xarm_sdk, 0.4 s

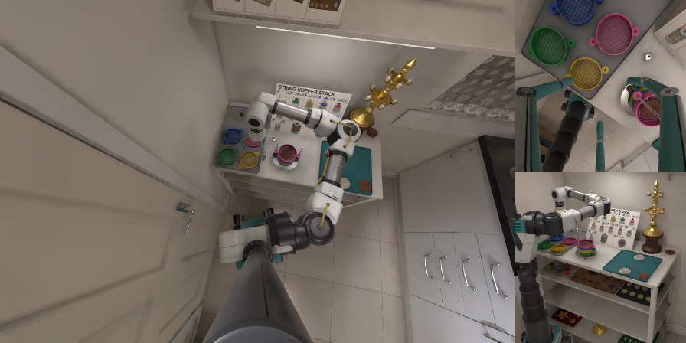R 476 -86 159, -1 -1 -100, -21 -98 1, 120, tips 0 -66 199, 57 33 200, -57 33 199. Base. Camera 50 -16 1017, 33 -5 -94, -17 -99 0
arm.set_servo_cartesian([476.2, -86.3, 158.8, 179.6, 0.3, -11.9])
arm.set_gripper_position(581)
arm.move_thumb(0.0, -66.0, 199.5)
arm.move_index(57.5, 33.2, 199.6)
arm.move_middle(-57.3, 32.9, 199.4)
base.move(0.0, 0.0, 0.0)

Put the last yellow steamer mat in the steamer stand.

arm.set_servo_cartesian([480.9, -37.0, 69.8, 179.9, -0.2, -0.8])
arm.set_gripper_position(583)
arm.move_thumb(0.0, -66.2, 199.5)
arm.move_index(57.8, 33.5, 199.6)
arm.move_middle(-57.7, 33.3, 199.3)
base.move(0.0, -0.1, 0.0)
